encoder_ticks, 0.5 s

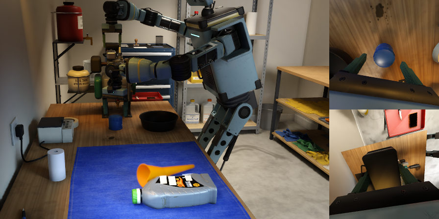R joints 126 14 -93 57 -78 99 134, 601 -114 1137, 0 0 -100, -100 0 0, 75. L joints 87 32 -71 61 70 -87 86, 608 296 860, 0 0 -100, 86 -51 0, 95. Torso joints 461. Base. Camera 685 1890 1353, -19 -94 -29, -98 19 2
3477,2206,995,2697,1165,3179,3574,75,3041,2416,1245,2746,2848,1057,3023,95,461,0,0,2048

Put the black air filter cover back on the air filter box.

3464,2214,990,2716,1159,3164,3584,67,3041,2415,1245,2744,2848,1057,3022,95,461,0,0,2048
